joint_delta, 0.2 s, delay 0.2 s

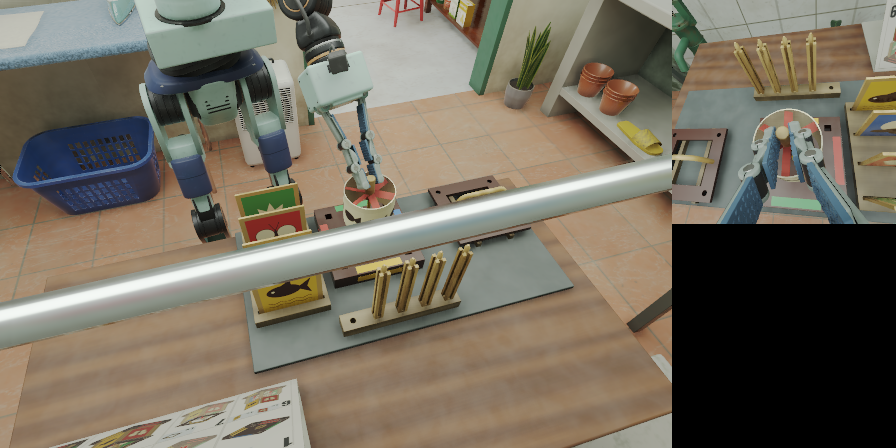R joints -56 40 -40 127 -18 -21 -134, 570 153 985, 68 6 -73, 9 -100 0, 14. Torso joints 442. Camera 978 -85 1434, -58 26 -77, 42 91 -1

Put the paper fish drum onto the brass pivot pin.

R502517503498506487503486
